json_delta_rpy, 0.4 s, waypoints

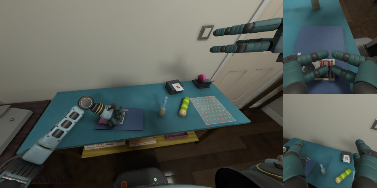R 383 -291 477, 87 36 -33, 37 -93 -4, 112, tips 19 -66 131, 19 66 131, -19 66 131, -19 -66 131. L 421 66 42, -12 -70 -71, -98 18 0, 5, tips 19 11 109, 19 -10 109, -19 -10 109, -19 10 109. Base. Camera 132 -11 558, 68 -9 -73, -13 -99 0

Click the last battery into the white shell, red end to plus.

{"right": {"position": {"x": 0.2, "y": 0.1, "z": -0.1}, "rotation": {"roll": 0.0, "pitch": -0.1, "yaw": 0.0}}, "left": {"position": {"x": 0.0, "y": 0.7, "z": 0.5}, "grip": 0.00, "thumb": {"thumb_x": 0.0, "thumb_y": -4.9, "thumb_z": 0.0}, "index": {"index_x": 0.0, "index_y": 5.4, "index_z": -1.2}, "middle": {"middle_x": 0.0, "middle_y": 5.5, "middle_z": -1.2}, "ring": {"ring_x": 0.0, "ring_y": -5.5, "ring_z": -1.3}}}
